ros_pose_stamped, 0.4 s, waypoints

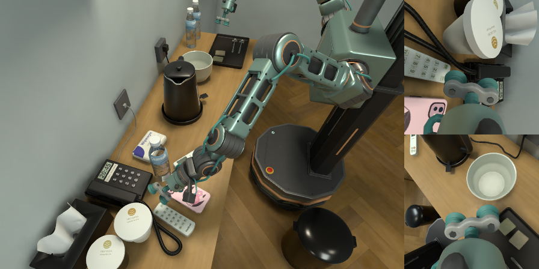R 570 -66 244, 16 52 -84, 86 -49 -13, 40. L 592 703 95, 67 42 -61, 73 -21 65, 40. Camera 396 957 748, 15 -61 -78, -97 -25 1
right_pose: {position: {x: 0.5697, y: -0.0660, z: 0.2440}, orientation: {x: -0.837, y: -0.468, z: -0.207, w: 0.194}}
right_gripper: {position: 0.0400}
left_pose: {position: {x: 0.5922, y: 0.7031, z: 0.0953}, orientation: {x: 0.648, y: 0.621, z: 0.432, w: 0.087}}
left_gripper: {position: 0.0400}

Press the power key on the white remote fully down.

right_pose: {position: {x: 0.5696, y: -0.0662, z: 0.2442}, orientation: {x: -0.837, y: -0.468, z: -0.207, w: 0.194}}
left_pose: {position: {x: 0.5613, y: 0.6641, z: 0.1314}, orientation: {x: 0.649, y: 0.621, z: 0.431, w: 0.087}}
